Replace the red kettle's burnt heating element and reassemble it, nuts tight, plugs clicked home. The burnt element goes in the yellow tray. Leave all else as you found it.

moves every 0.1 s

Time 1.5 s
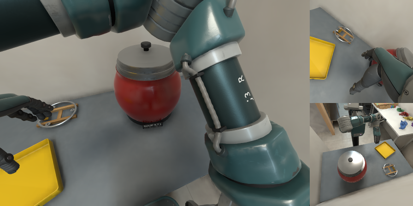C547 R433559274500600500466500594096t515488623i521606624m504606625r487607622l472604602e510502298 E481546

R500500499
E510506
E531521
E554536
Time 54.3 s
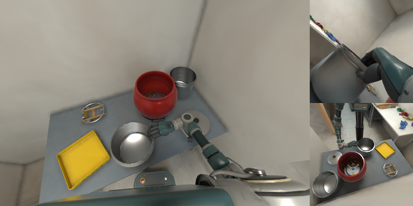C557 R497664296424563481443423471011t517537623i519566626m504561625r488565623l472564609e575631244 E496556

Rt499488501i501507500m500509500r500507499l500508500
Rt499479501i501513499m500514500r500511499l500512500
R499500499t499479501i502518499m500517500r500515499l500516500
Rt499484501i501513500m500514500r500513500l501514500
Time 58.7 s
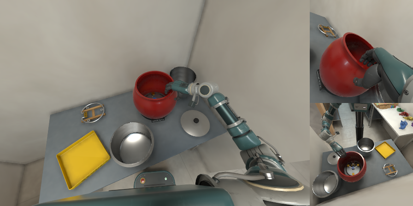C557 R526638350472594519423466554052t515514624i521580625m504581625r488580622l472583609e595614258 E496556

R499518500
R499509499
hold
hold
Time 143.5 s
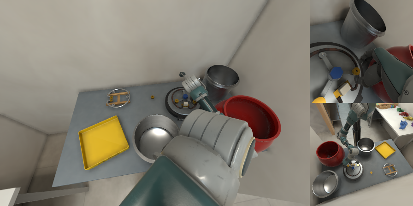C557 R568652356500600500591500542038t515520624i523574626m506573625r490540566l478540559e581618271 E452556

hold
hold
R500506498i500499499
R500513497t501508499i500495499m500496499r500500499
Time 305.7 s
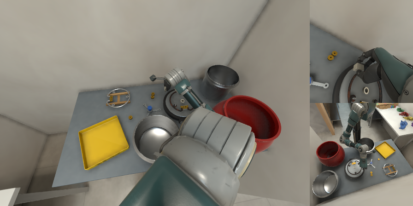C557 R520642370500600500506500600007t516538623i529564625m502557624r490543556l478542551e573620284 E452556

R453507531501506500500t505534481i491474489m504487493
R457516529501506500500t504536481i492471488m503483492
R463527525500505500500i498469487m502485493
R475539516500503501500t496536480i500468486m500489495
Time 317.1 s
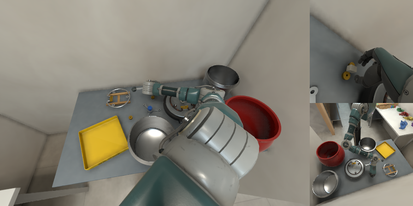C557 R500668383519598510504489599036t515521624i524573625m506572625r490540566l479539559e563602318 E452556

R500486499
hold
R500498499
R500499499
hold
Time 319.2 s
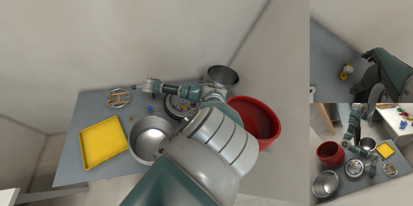C557 R500664383519598510504489599096t515488623i521601626m504606625r488600623l472599605e564601319 E452556

Rr500505499e499509494
Re497519486
Re494526480
R500499498e492526479
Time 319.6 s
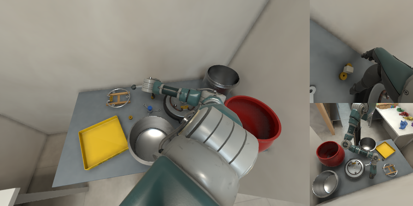C557 R500664383519598510504489599096t515488623i521601626m504606625r488607622l472602603e563607314 E452556

Re489527478
Re487526477
Re488521481
R500500498
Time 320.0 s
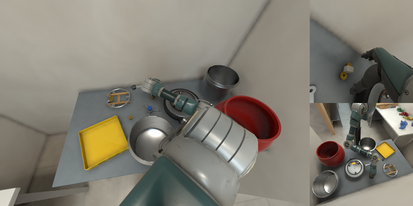C557 R500664383519598510504489599096t515488623i521601626m504606625r488607622l472602603e559617305 E452556

hold
hold
R503490500500499500500t500507502i500501500m500497500r500497500l500497502
R507480501500497500500t500509502i500495500m500491500r500492500l500495502
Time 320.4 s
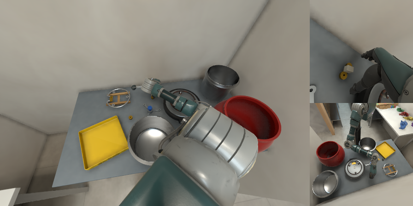C557 R501663383520598510503489599096t515489623i521601626m504606625r488606622l472602604e559617305 E452556

R516470503500494501500t500508501i500491500m500488500r500488500l500496502
R525468504499488501500t500505500i500497499m500495500r500490500
R535476503498477502500t500503499i500498499m500495500r500495500l500496502e553466495
R541489501498466503500t500504500i500498500r500498500l500499500e559463483
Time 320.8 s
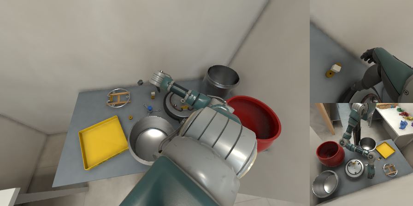C557 R508653385517598512491490599083t515498625i521595625m504596625r488594622l472598606e573608305 E452556

R539497498498462503500m500498500l500497501e556457482
R533497496498462503500i500499500m500499500e546447492
R525498495497465502500t500506500i500497500m500498500
R519498495497470502500t500512500i500494500m500497500
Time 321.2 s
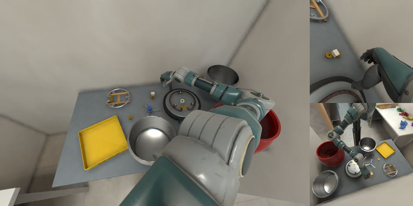C557 R523651384506599514438492578075t515502625i521592625m504593625r488593622l472594607e592588301 E452556

R516499495497474501500t500499500i500501500m500499500
R515499495498476501500m500501500
R515499494498475500500e501492503
R515499493497473500500e498507500
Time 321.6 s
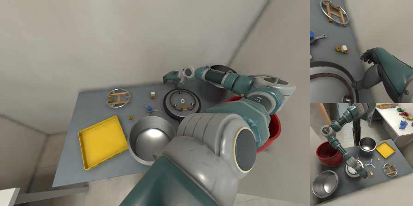C557 R529651383501599512417494556074t515503625i521592626m504592625r488593622l472594607e596576303 E452556

R514499492496470500500e494513502
R515499490496466500500e490513508
R517499489496460500500e485505517
R519498488496456499500e481497526
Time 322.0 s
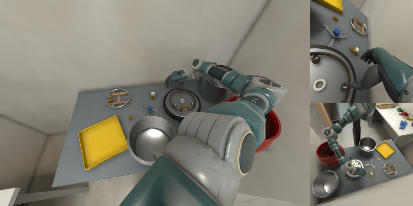C557 R537651379496600506400496508076t515501625i521592625m504593625r488593622l472594607e592580306 E452556

R519497487496454498500
R518496486497454496500
R518495486498454496500
R518495484498454495500
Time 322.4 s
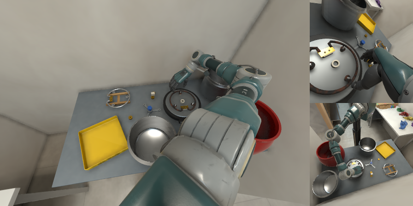C557 R544650374497600500416498446076t515501625i521592625m504593625r488593622l472594607e584576317 E452556

R517495483498454494500
R517495483498454493500
R516495483499454493500
R515500484499458494500
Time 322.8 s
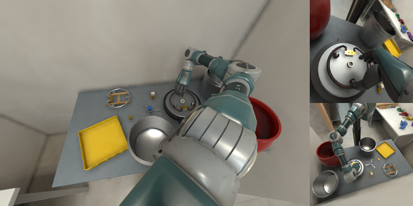C557 R550649368505600499465500406076t515501625i521592625m504593625r488593622l472594607e579575322 E452556

R513506486499463495500
R510513490499473496500
R505518493500485498500
R502515496500495499500
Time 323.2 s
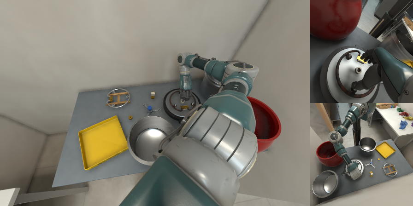C557 R555653365510599501504500400076t515501625i521592625m504593625r488593622l472594607e578576322 E452556

R501508498
R500501499
hold
hold
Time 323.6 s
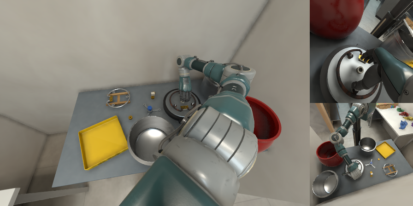C557 R555656365510599501505500400076t515501625i521592625m504593625r488593622l472594607e577578322 E452556

hold
R500507498
R499515498
R498519498
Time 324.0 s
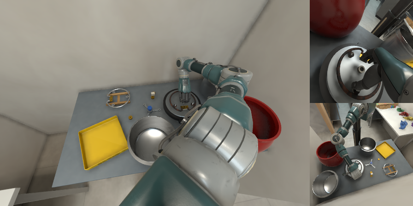C557 R554660365510599500504500400076t515501625i521592625m504593625r488593622l472594607e576581322 E452556

R498518498
R499517498
R500515498t500496500i500503500m500503500r500503500l500503499
R500508499t500491500i500509500m500509500r500509500l500507497
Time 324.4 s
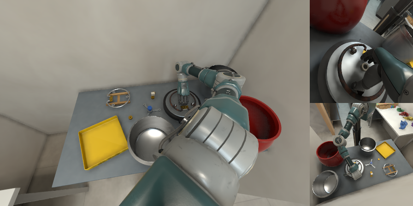C557 R554666365510599501504500400080t515499625i521595626m504594625r488595622l472596606e573586322 E452556

R499502500t500487498i500510499m500513500r500511500l500510495
Ri500509499m499514500r500508500
R499500500i500506498m499515499r500504500
R499501499t500490497i500506498m499514498r500505499
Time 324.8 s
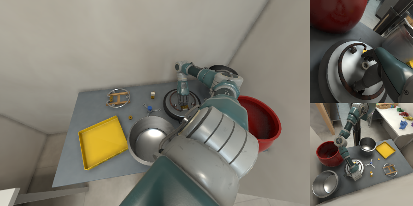C557 R554666366510599500504500400090t515497625i521603625m505600626r488604622l472605602e572587322 E452556

R499501499t500488496i500506498m499515497r500505499
R498501499t500485495m499515497
R498501499t500483495i500505498m499515497r499504499
R498500499501499500500t500480494i500505498m498516497r499504499
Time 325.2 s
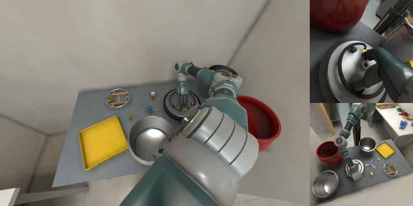C557 R553666366511599501504500400090t516499625i521604624m505602626r488606622l472605602e571587323 E452556

R499500498502499500500t500478493r499504499
R499499498503500500500t500477492i500503498m498517496
R499499497503500501500t501476492i500502500
R498499497503500501500t499476491i499500500m498518495r500504499
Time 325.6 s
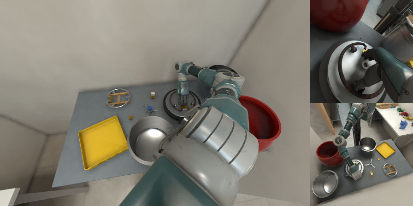C557 R553666366510599503505502400092t516497625i521605624m505603626r487606622l472605602e573586322 E452556

R498499498504500500500t499475490i499498501
R499498498504500500500t502474489i499498500m497519495
R499498498504500500500t502473488i501500500m497519494r499505498
R499499498504500500500t502473488i501502500m497520494
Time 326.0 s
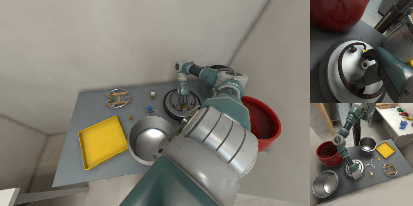C557 R553665366510599505505505400095t514493624i521604624m505603626r488606622l472605602e575585322 E452556

R499499498504500501500t503473488i501503500m496521494
R499499498505500501500t503473488
R499499498t503472487m496522493
R499497498504500500500t503471486i500502499m495523493
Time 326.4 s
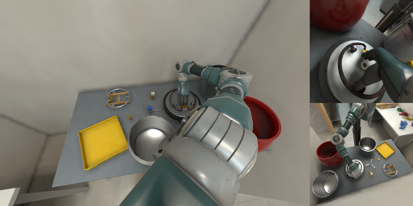C557 R553664366509599508505508400095t513493625i521604625m505602626r487606622l472605602e577582321 E452556

R499495499t503469485m495524492r500506498
R500493499501500500500t503470486
R500492500499501501500t504472487i500503499m495525492
R500492500498501501500m495526491
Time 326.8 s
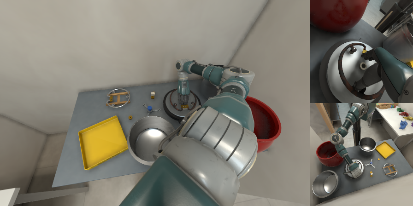C557 R553662366509599508505508400096t512492624i521603625m504602626r487606622l472605602e578581321 E452556

R499492500497500501500t505473488m496527491
R499491500496500502500m496528490
R500488500495501503500r501506498
R500485500494501504500t504471487m496529490
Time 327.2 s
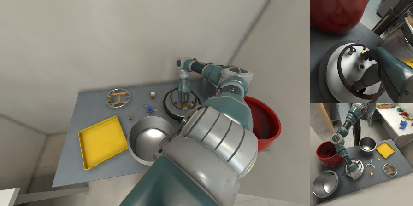C557 R553659366506600502505502400094t515494625i521604625m503603626r487606622l472605602e577581322 E452556

R500483500493500504500t504470486m496530489
R500483500493500504500t503469486e493498506
R500485499494500504500t504469485i500503499m497531488r500507498e495495505
R501490499t505469486
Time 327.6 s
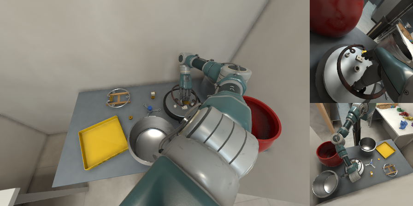C557 R553653366500600494505494400095t514493625i521604625m503603626r488606622l472605602e575579323 E452556

Ri500504499m497532488
Rt505468485m497532487
Rm498533487
Rt505466484i500504499
Rt505466483i500505498
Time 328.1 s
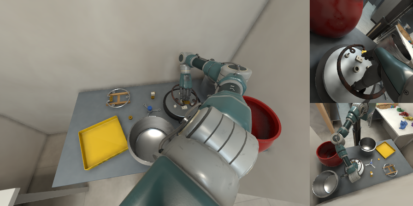C557 R553653366500600493505493400094t515494625i521604625m504603626r488606622l472605602e575579324 E452556

Rt505465482m498534487
Rt506465482
Ri500506498
Rt506468484
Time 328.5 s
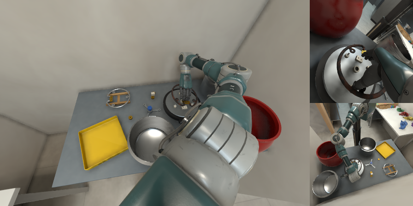C557 R553653366500600493505493400096t515491624i521605624m504603626r488607622l472605602e575579324 E452556

R494498498t506469484m498534486
R486497498t505468484e494501504
R475496497t504468484e490503506
R467494497t505469485i499506497m499534486r499506497e486507508
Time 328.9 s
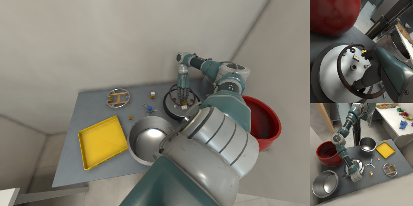C557 R548652366500600494505493400096t516492624i521605624m504604626r488607622l472605602e573579325 E452556

R457494496t505469485e482509508
R450494496t505469485e477508512
R446493496499501500500e473508512
R445493496i500507497e469509513
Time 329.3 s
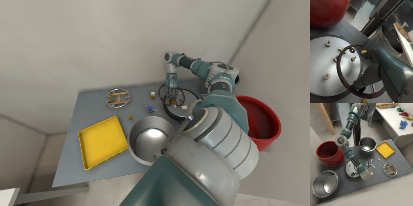C557 R529650365501600493505493400096t516493625i520605624m504604626r488607621l472605602e565582329 E452556

R445494495e469506512
R445495494m498534486r499506499e468505511
R446496493t504469486i501507497e466505510
R446497491t504470486e464506509
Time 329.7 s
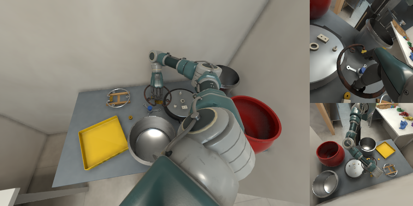C557 R506649364501600493504493400096t517494625i521605624m504605626r488608622l472605602e553584333 E452556

R446499489r498505498e463509506
R445500488m497534486r498504498e461511504
R446501487499501501500t503468485
R446501486i501507497
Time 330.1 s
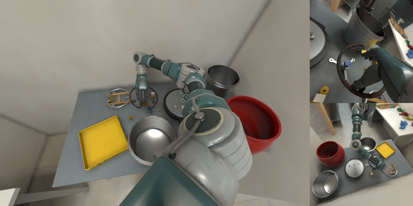C557 R484649360501600492504492400096t516494625i521605624m505605626r487608621l472605602e538588335 E452556

R447502484
R447502483500500500500r500503499
R449502479t504470486
R451503475m496533486
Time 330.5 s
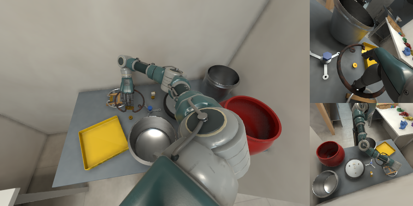C557 R462650353501600491503491400096t516493625i521606624m505605626r487608621l472605602e521592334 E452556

R455505470r500502499
R457505465r501502499
R461505460500501500500r501501499e478507491
R465506456
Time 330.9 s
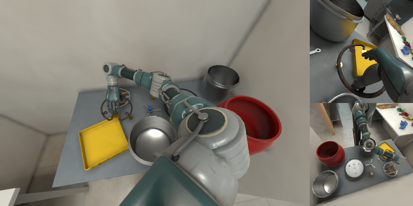C557 R445653340501600492503491400096t516494625i521606624m505605626r487608621l472605602e510595330 E452556

R471506454r501501500
R474507450499500501500
R477508449t503470485m495533486
R479508449r502500500
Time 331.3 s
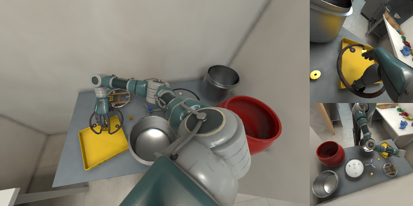C557 R435655323501600491502491400096t516494625i521606624m505605626r487608621l472605602e505601325 E452556

R481507453
R483505459t503471486
R487505467
R490503475t502473487r499499500
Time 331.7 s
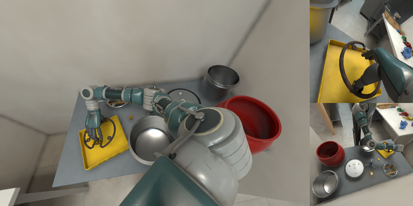C557 R427659304500600491502491400096t516491624i522605624m502605626r489608621l472605602e501606320 E452556

R494501485t502473487m498533486
Rt502474487
R500499498m499533487
Rt501475488
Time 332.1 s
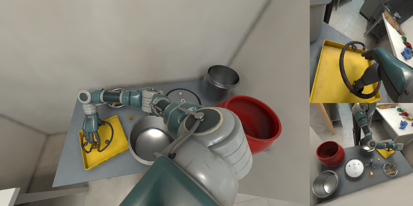C557 R425659300500600491502491400096t516491624i522605624m503605625r488607621l472605602e500606319 E452556

Ri499507497m500533487
hold
R501504500499501502500t502477490e503499502
R503512503498501505500i499507497
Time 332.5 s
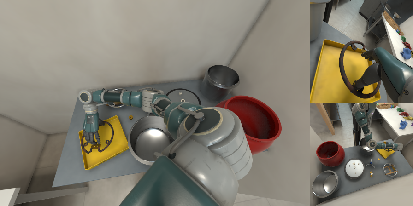C557 R425661301498599490502490401096t516493625i522605624m504606626r488607621l472605602e501606319 E452556

R505519505498501507500t502477490
R504521504498500508500
R503522502498500506500t501475489
R502522501499500504500t501476490
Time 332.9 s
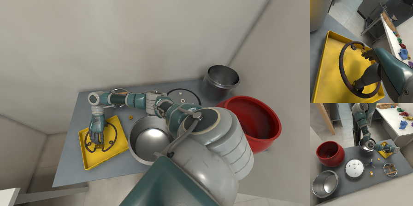C557 R426668302490599487502487401096t516494625i521606624m504606626r488607621l472605602e504609318 E452556

R501522500i499507497
R500520499t502477490
R500516499t502477490
R501512499
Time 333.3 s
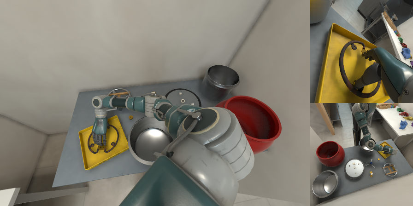C557 R426678303488598487502487401096t516494625i521607624m504607625r488607621l472605602e503612315 E452556

R500507499t501478491
Rt501479491i499506497
hold
Rt502480492
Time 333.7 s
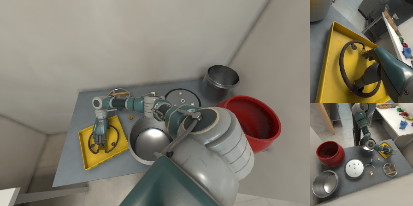C557 R426679303488599488502488401096t516493624i520607624m504607625r488607621l472605602e502612315 E452556

Rt501488495i500503498m499523491r500498500l500499501
Rt499500499i501494501m499500499r500493500l500495503
Rt499502500i501488502m499489500r500488500l500491505
Rt499502500i501488501m500486501r500489500l500491504
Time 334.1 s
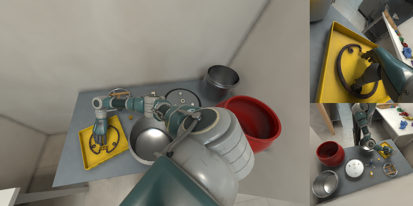C557 R426679303488599488502488401090t516494624i521597627m504602625r488597621l472598606e502612315 E452556

R501501499i500493499m500487501r500494500l500496502
Ri500499499m500495500l500498501
Rt499501501m500499500
R501503498499500500500t500524503i500488501m500494500
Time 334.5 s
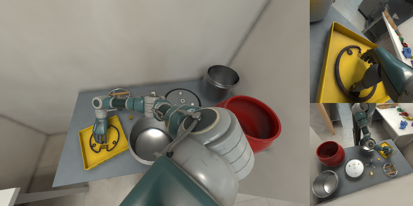C557 R426678303488599488502488401085t516493624i521593625m504594625r488593621l472595607e502612315 E452556

Rt501546499i499476499m500488499
Rt503558493i499472497m500485498
R501504497t501493497i500512499m500505500
Rt500467499m500510501
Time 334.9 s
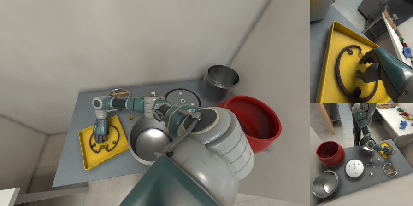C557 R426679302488598487502487401040t516529624i520580626m504586625r488593621l472594607e502612315 E452556

Rt498460501
Rt500472498
Rt501480497
hold
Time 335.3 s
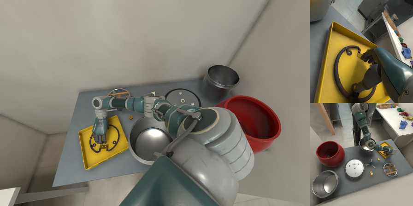C557 R425678303488598487502488401082t514495623i521592625m504592625r488593621l472594607e502612315 E452556

R502497500t502491498
R502487499t502496499
R500476499t501505501
R500471499t500510502
